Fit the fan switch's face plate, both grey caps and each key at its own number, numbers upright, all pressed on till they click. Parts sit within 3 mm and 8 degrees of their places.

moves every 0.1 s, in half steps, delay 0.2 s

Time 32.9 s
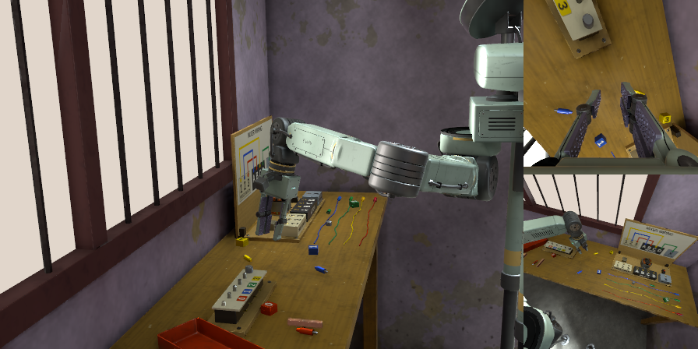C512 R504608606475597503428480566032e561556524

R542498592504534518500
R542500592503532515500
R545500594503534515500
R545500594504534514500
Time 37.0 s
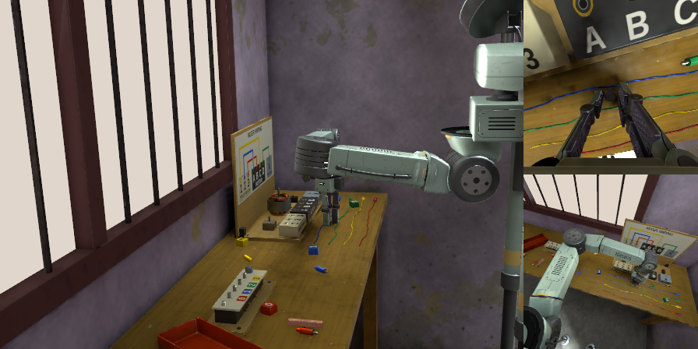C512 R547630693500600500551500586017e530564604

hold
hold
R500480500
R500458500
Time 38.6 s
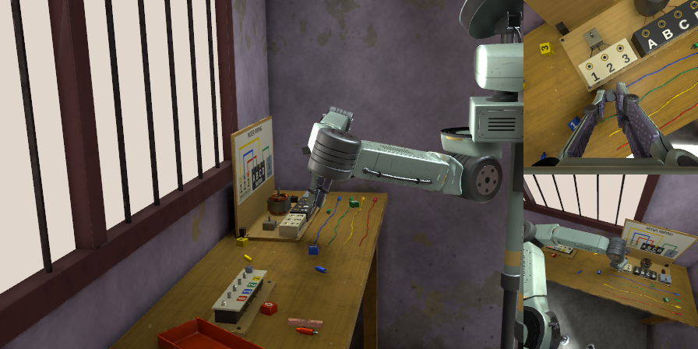C512 R531607658468592524573508568016e541555550

R456500401488512531500
R455500399484512530500
R456498401481510528500
R456498401477508523500
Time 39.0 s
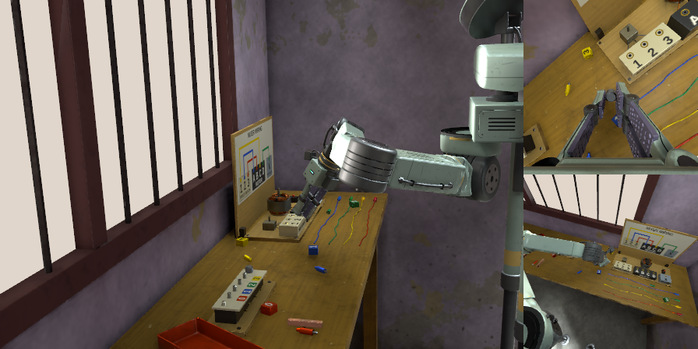C512 R521606636449582524575530559016e556556529

R455500399474508517500
R457502400471508511500
R457500400469508506500
R457500400471508505500
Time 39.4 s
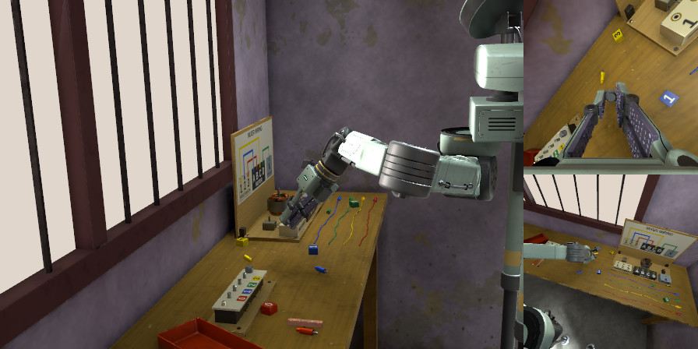C512 R511606614437577514573551546016e572555517

R458500398470510502500
R458500398471510498500
R460500402473510492500
R458500401474510487500
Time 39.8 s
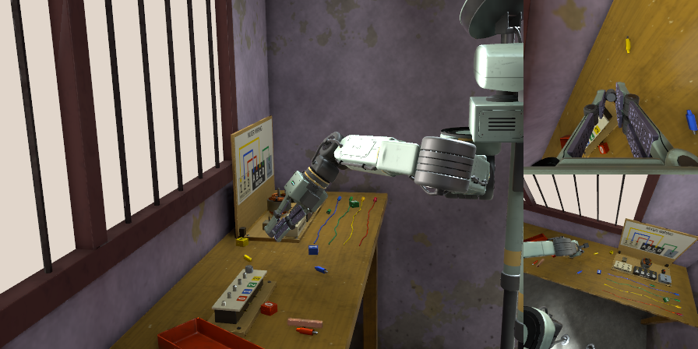C512 R502606592436577501574561528016e584551511

R458500398476510481500
R460502399479512478500
R460502399483514474500
R460502399485516470500
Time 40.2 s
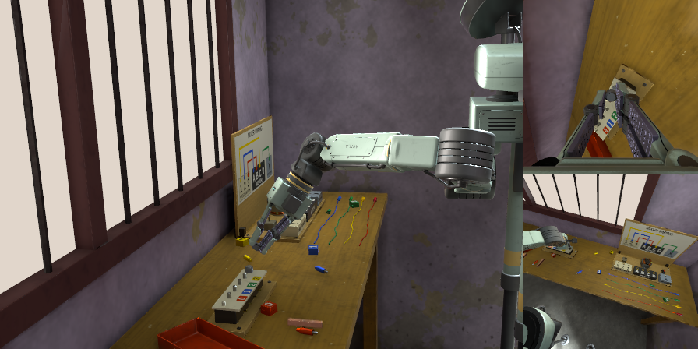C512 R493607570445583492582556511016e589547510

R460500402489516471500
R460500405492516471500
R464504410496518469500
R468508418499520469500
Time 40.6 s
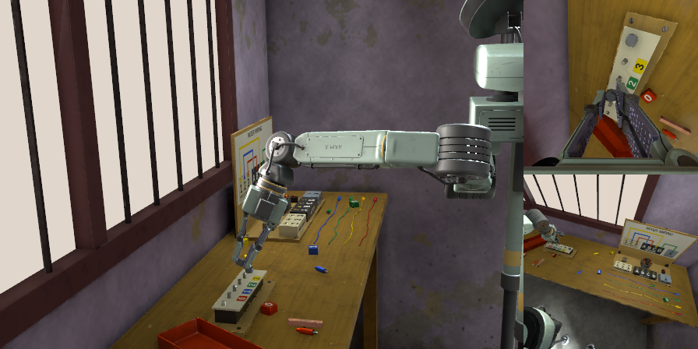C512 R484607548463592489593537497016e585548512

R475512437501518473500
R481512457503518477500
R490512474505518478500
R496512486505514481500
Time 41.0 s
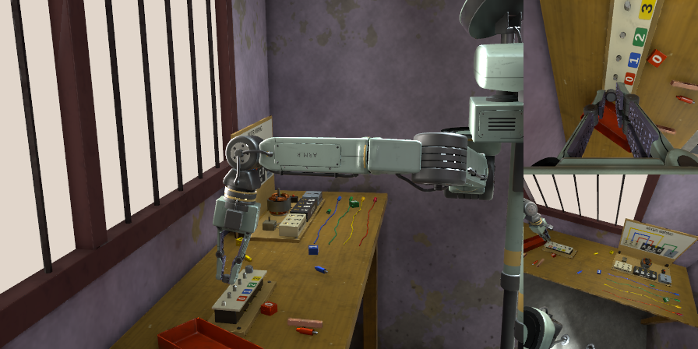C512 R478609532483598494597515483016e574552516

R499510494504510482500
R500506497504506485500
R500504500503502492500
hold
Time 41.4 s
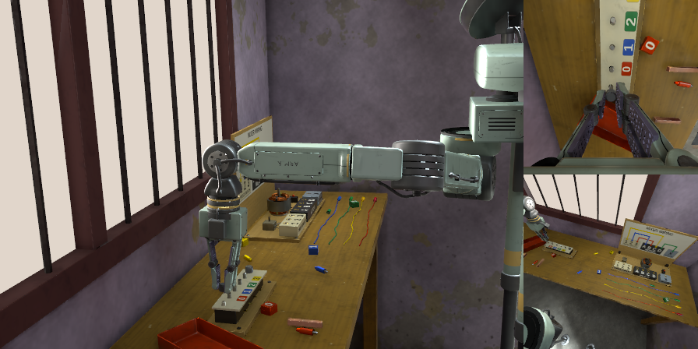C512 R477611530497600499596502474016e567555520

hold
hold
hold
R497510500
R496520499
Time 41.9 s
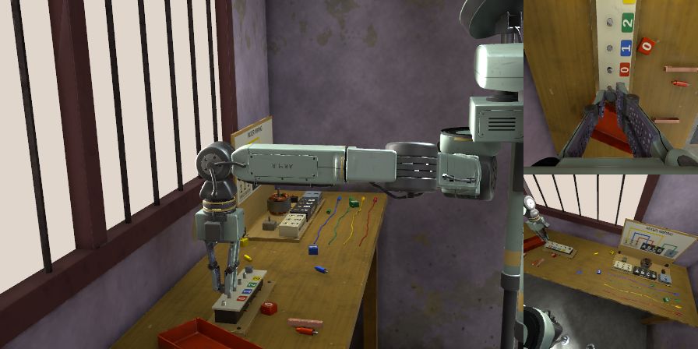C512 R477611530499600500596501473016e567555520

R497522498
R498518499
R500516500
R500514500
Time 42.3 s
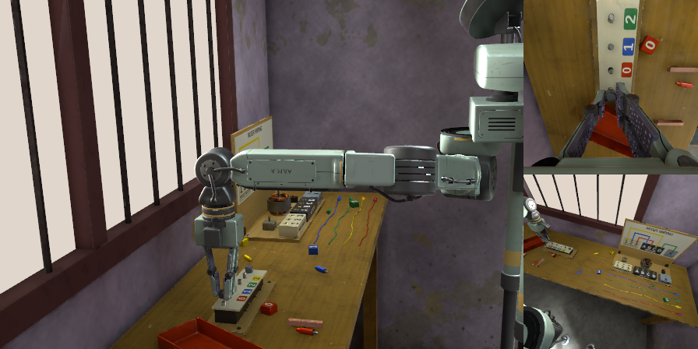C512 R476615529500600500596500473016e566557520

R500516500
R500518500
R500516500
R500522500
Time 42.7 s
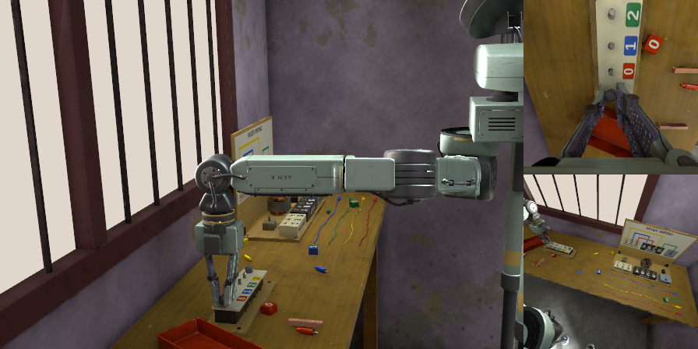C512 R476618529499600500596501474016e566558519

R500526500
R500528500
hold
R500526500
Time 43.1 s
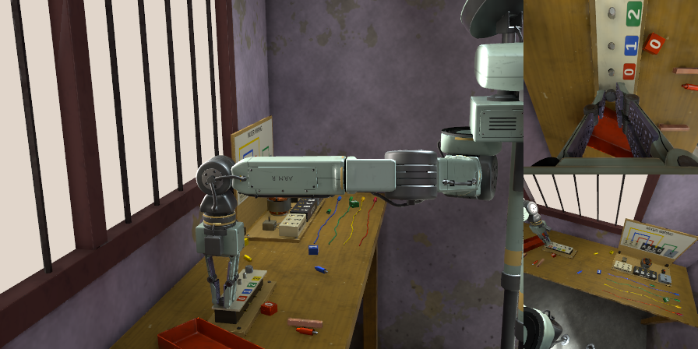C512 R476618529499600500596501474016e566559519

hold
hold
R500510500
R500498500
R500494500
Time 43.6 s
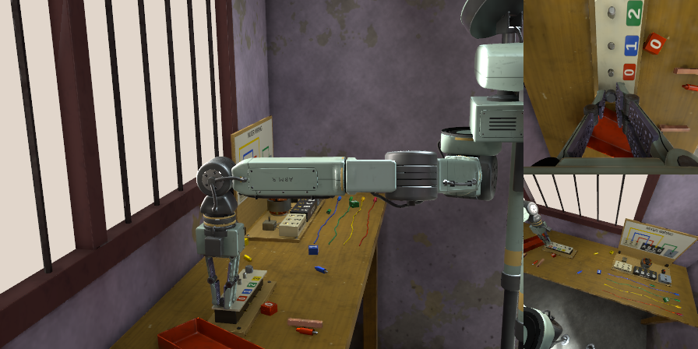C512 R476619529499600500596501474016e566559519

hold
hold
R500494500501500498510
hold
hold
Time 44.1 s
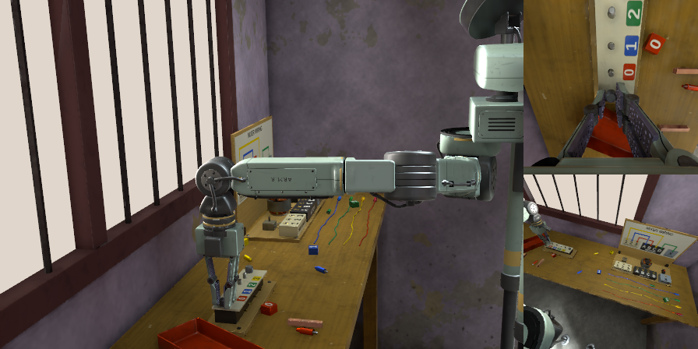C512 R476619529500600500596500474016e566559519

hold
hold
hold
R500492500
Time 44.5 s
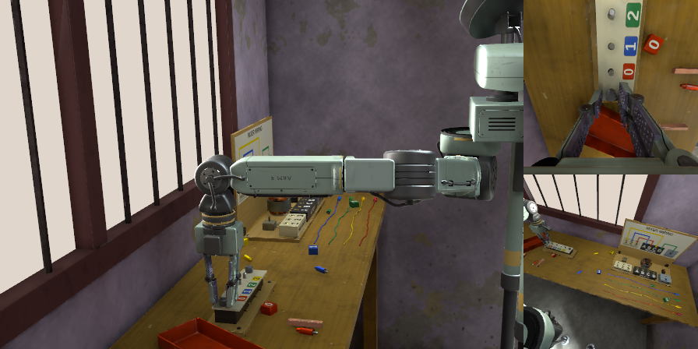C512 R476618529500600501596500474026e566558520

R500476500
R509466507500502500500
R528468517500506500500
R549478528500512500506
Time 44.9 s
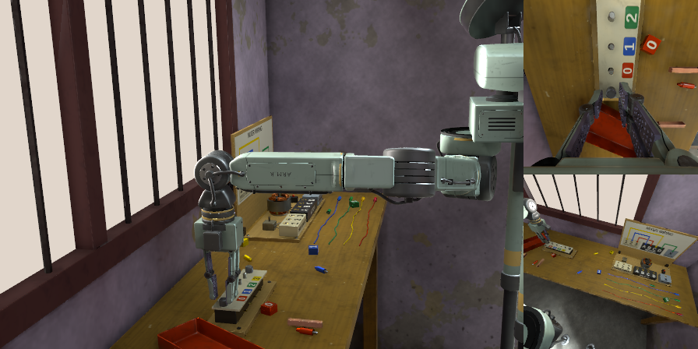C512 R477614530500600501596500473026e567556520

R567488540500518500500
R575500547500520500500
R569510544500520500500
R556518536501520498500
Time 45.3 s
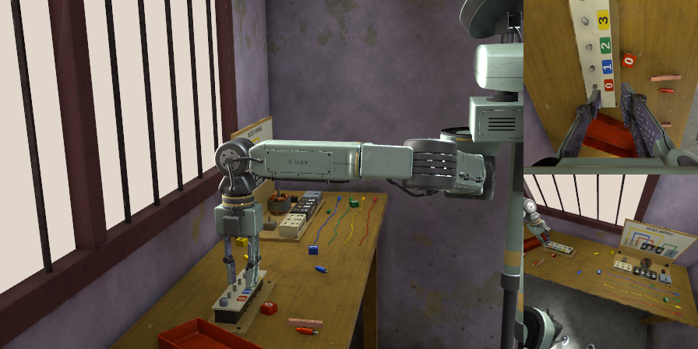C512 R490611538499600500593501462032e577552514

R537524524501520498500
R520524513501518498500
R511520506501516498500
R504514501501512498500
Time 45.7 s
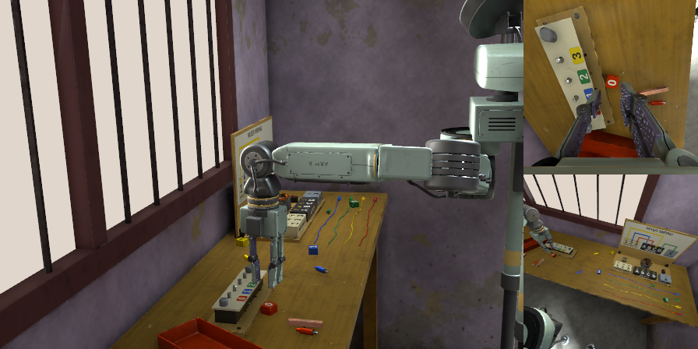C512 R498615543499600500586501449032e583554511

R502508501500508500500
R499504502500504500500
hold
hold
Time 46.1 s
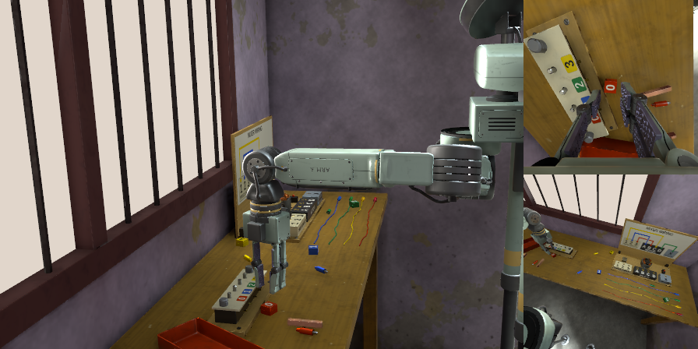C512 R499617544500600500583500444032e583555510

hold
R501506498500508500500
R501514498498512499500
R498524499498510499500
R498530499
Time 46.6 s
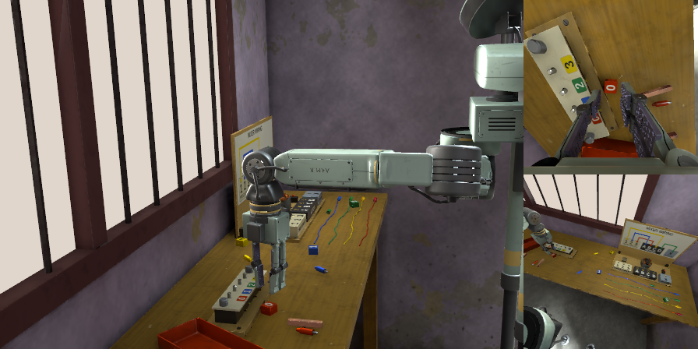C512 R499618543500600500581500441032e583556510

R500532500
R502528501
R500522500
R500516500
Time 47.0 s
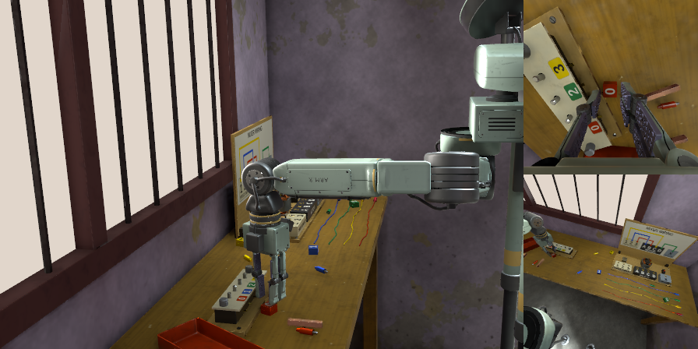C512 R499624544500600500579499438032e582559510

R500510500
R500506500
hold
hold
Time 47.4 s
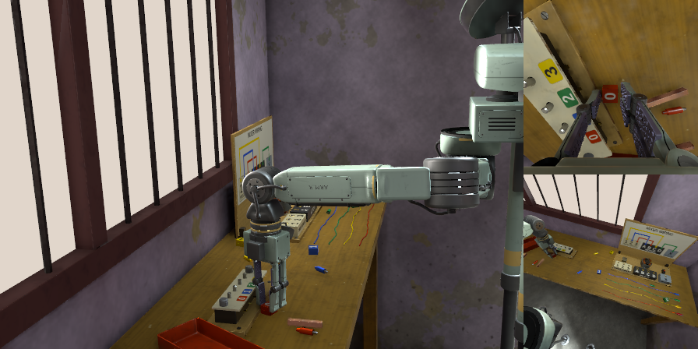C512 R499627543500600500579499438032e582560510

R500500500500500500468
hold
hold
hold
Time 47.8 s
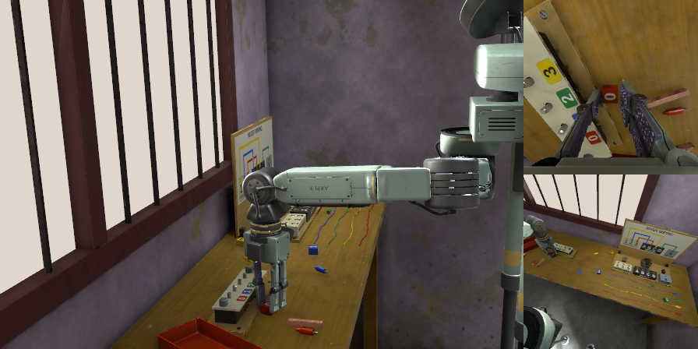C512 R499628543500600500579500438026e582560510

hold
hold
hold
hold
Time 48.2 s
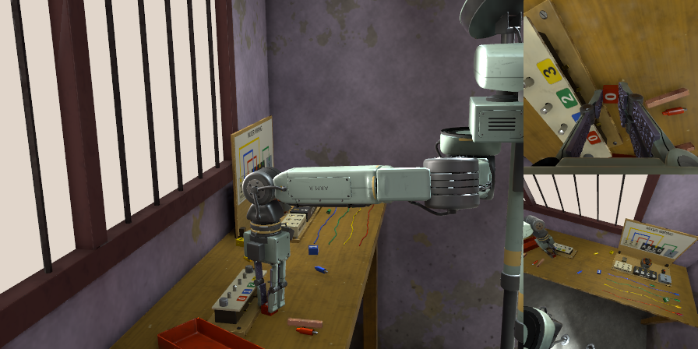C512 R499628543500600500579499438024e582560510

R500482500
R500462500
R500438500500496500500
R496424499500490500500
R479426494500484500500
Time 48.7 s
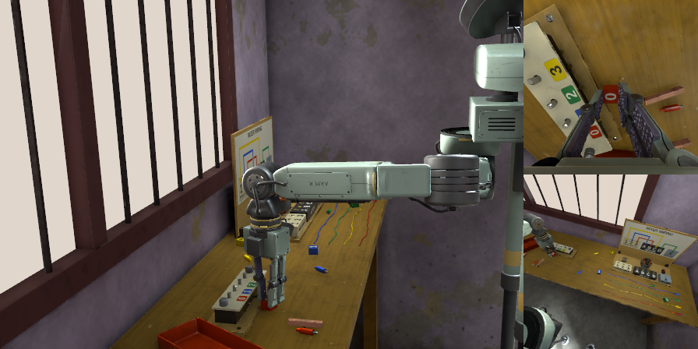C512 R499622543500600500579500439024e583557510

R460442489500478500500
R440468486501476498500
R430486483500476500500
R437500483499476502500
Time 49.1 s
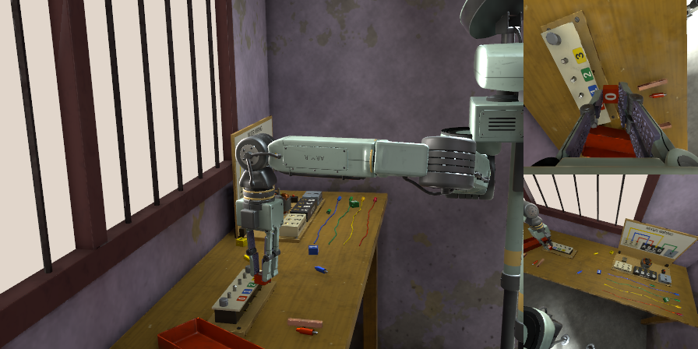C512 R493608542500600500586500450024e577551515

R454506487499476502500
R471506492499480502500
R481506495499484502500
R490504497499488502500
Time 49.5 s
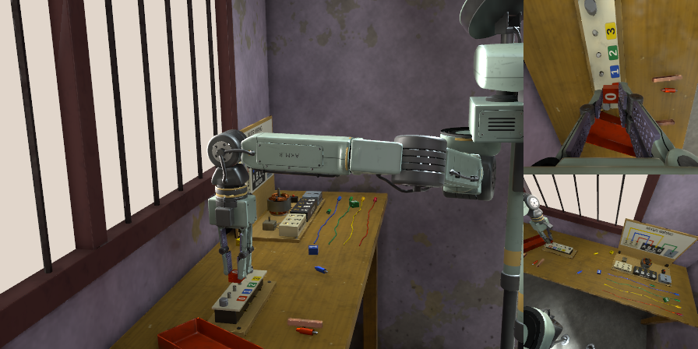C512 R481607539501600500594499466024e568552520

R496504499
R498502499500498500500
hold
hold
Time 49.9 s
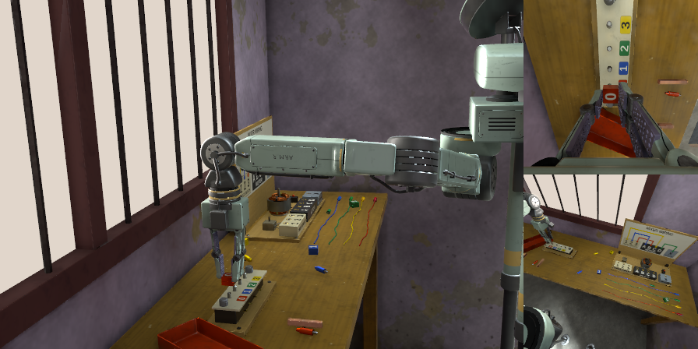C512 R479608538500600500596500473024e567553520

hold
R499510502
R499518502500498500500
R499520502
R500518500
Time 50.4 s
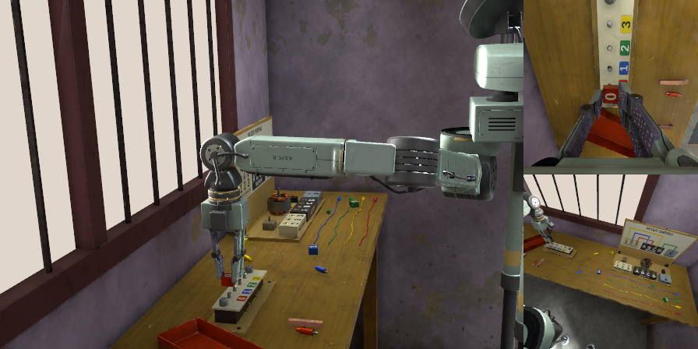C512 R479610538500600500596500473024e567553520

R500516500
R500516500
R500516500
R500516500
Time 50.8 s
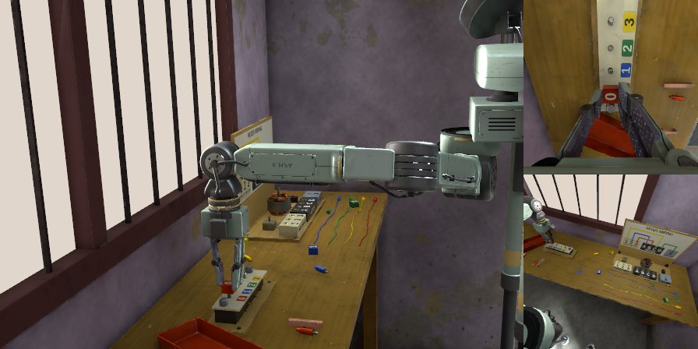C512 R479613538500600500597500474024e567555520

R500524500
R500520500
R502524501
R502526501
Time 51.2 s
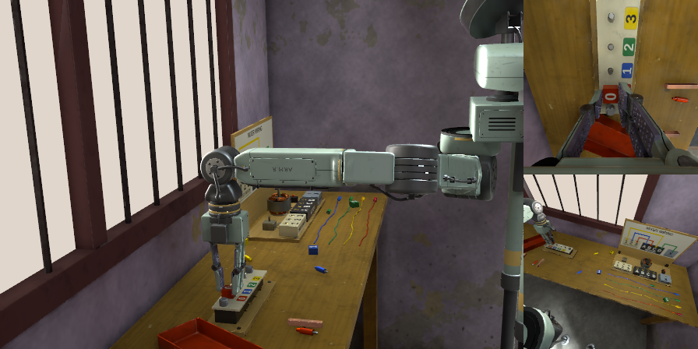C512 R479615538500600500597500474024e567556520

hold
hold
R502512501
R502498501
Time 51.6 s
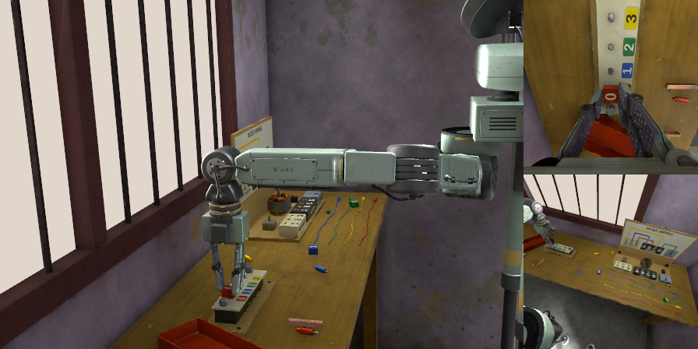C512 R479615538499600500597501474024e567556519

R502496501
hold
hold
R502496501501500498510
R502496501501500498509
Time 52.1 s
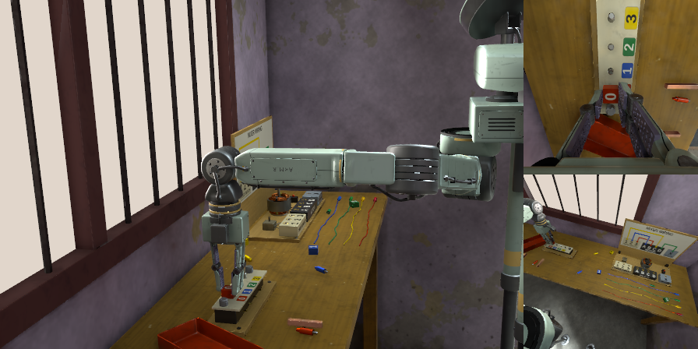C512 R479615538500600500597500474024e567556519

hold
hold
R500490503496500505500
R502474507493500515500
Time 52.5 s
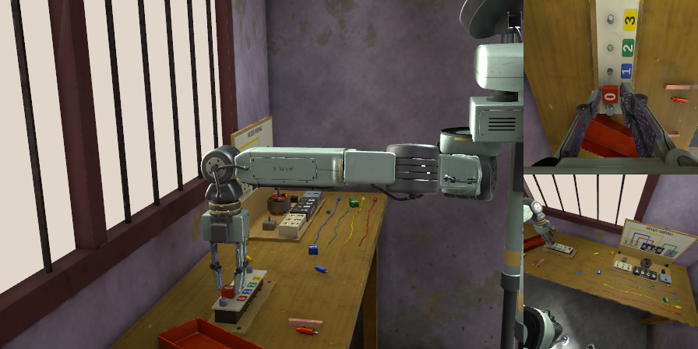C512 R479615538500600500597500474033e567556519

R511468521493498522506
R525474545494496523500
R537482573495496526500
R546492587495496529500
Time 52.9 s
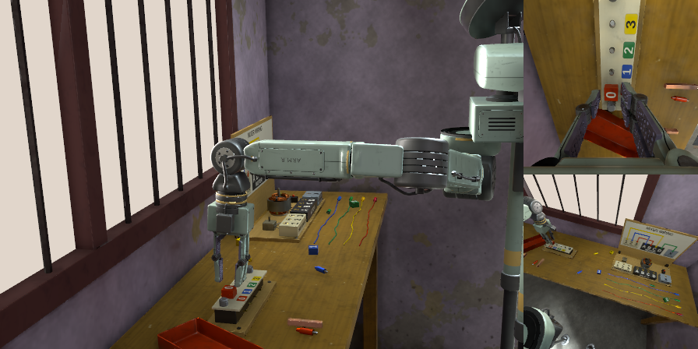C512 R481610542488599496596510475036e575550516

R549496592498498532500
R550500595501498534500e538504481
R550500598503498535500e525522481
R549498600506498535500e514522486
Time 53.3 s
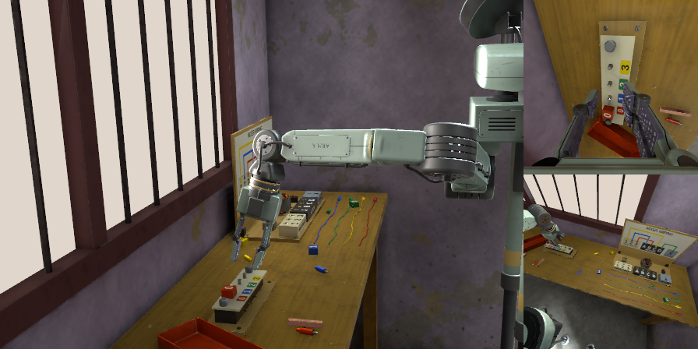C512 R490608561466594492592531476039e585547512

R549498597511500529500
R550500595513500523500
R553500598515502517500
R551500596518502506500
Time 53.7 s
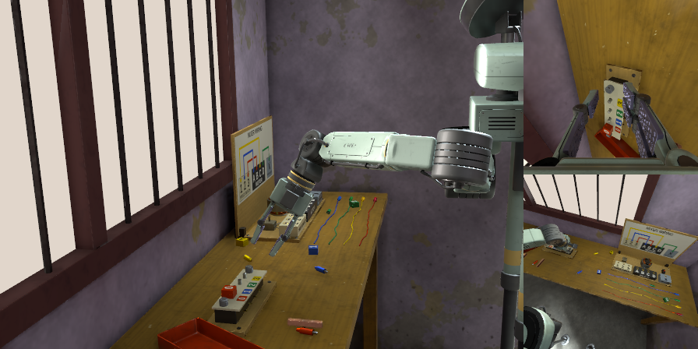C512 R501607582444583496582554479039e586550511

R551502596519502495500
R551502596517502485500
R554504599514502476500
R554504596512500469500
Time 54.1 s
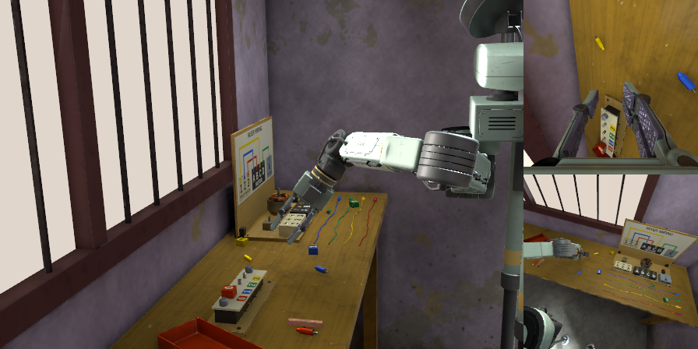C512 R513607603442581507580558486039e576550515

R551512591507500465500
R547522583501500463500
R538532565497498462500
R525538540493498467500
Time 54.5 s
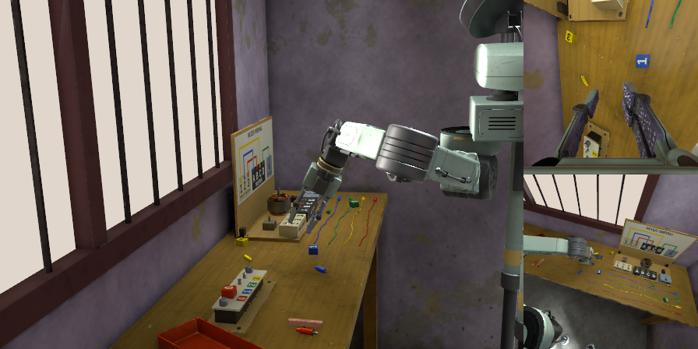C512 R524609624462592512591539489039e559548529

R514534521492498468500
R508526506489496471500
R504516501490498474500
R503510500490498477500
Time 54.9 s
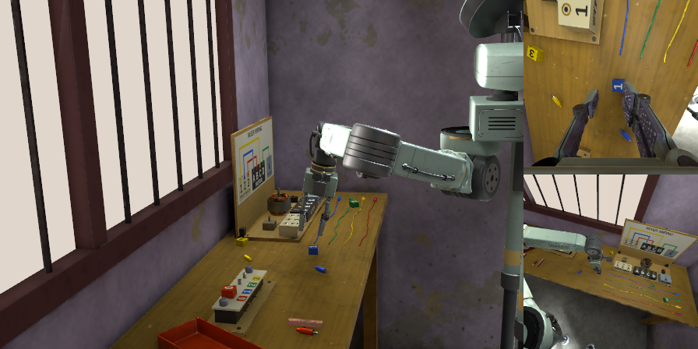C512 R529617632486599506598515490039e549550539

R500504500492500484500
R500502500
hold
hold
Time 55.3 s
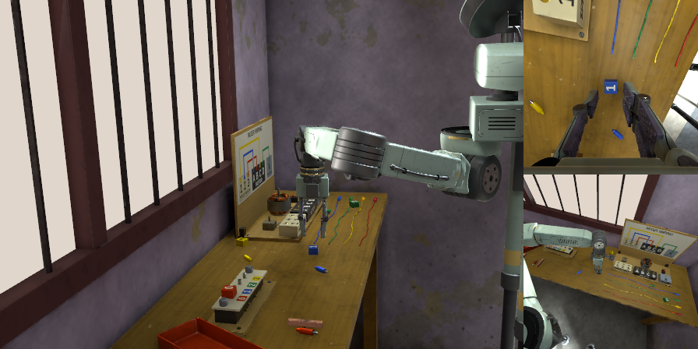C512 R530618632500600500600500490039e546551543

hold
R500512500
R500526500
R500536500
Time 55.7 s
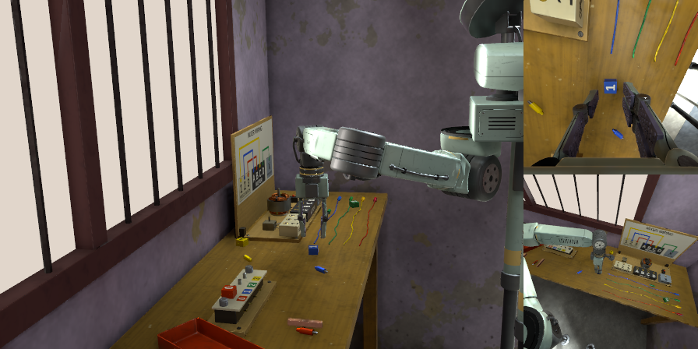C512 R530619632500600500600500490039e546552543

R500538500
R502534501
R500526500
R500516500
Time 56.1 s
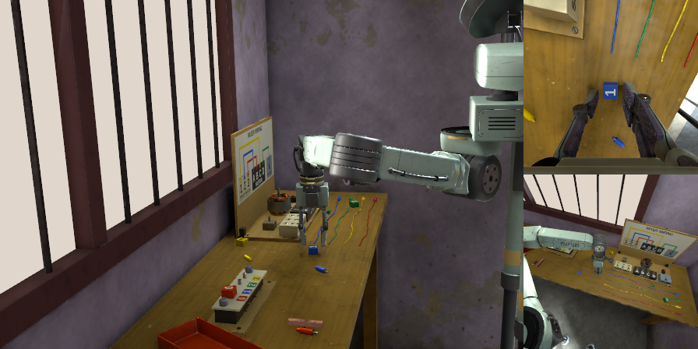C512 R530626632500600500600500490039e545555543

R500510500
hold
hold
R500500500500502500461
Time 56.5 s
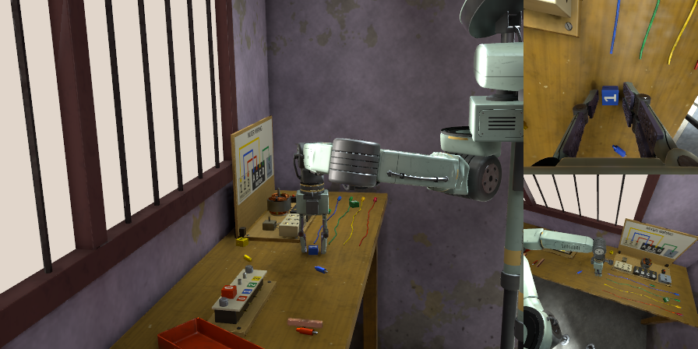C512 R530630632500600500600500490039e544556543

hold
hold
hold
hold
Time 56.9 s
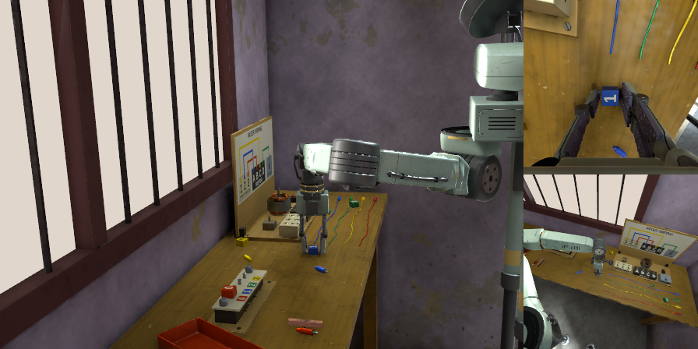C512 R530630632500600500599500489028e544556543

hold
hold
hold
R500482500
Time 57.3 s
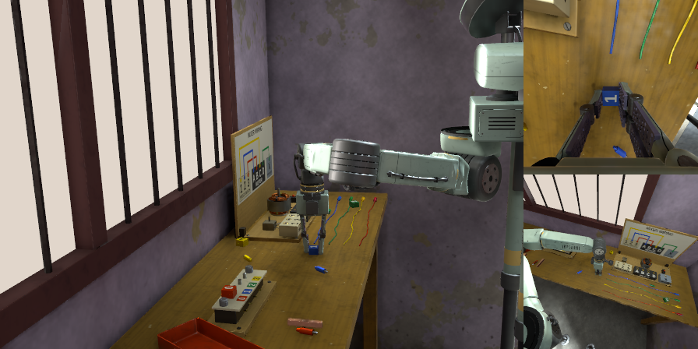C512 R530630632500600500599500489025e544556543

R500462500502500501500
R498440499504500508500
R495426493506500515500
R486422476508502522500
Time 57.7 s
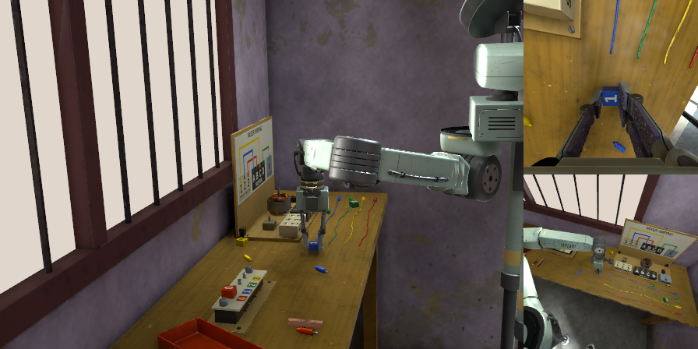C512 R530624632499600501599501489024e546553542

R473434456507504526500
R460456435506504531500
R451474420502502532500
R447488412500502536500
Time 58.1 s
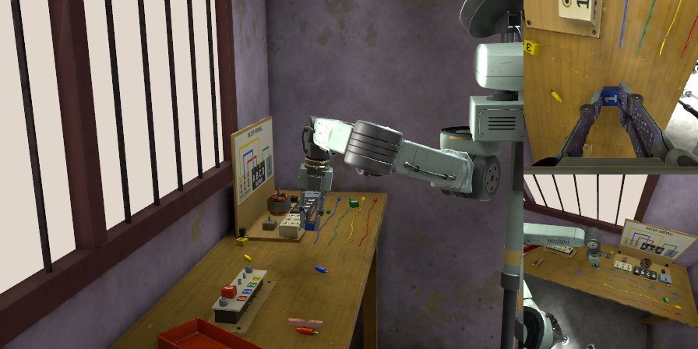C512 R526609625482598507597519488024e558547530

R445496411496502538500
R447500412493500535500e569522448
R448500411490500533500
R448500408485500529500
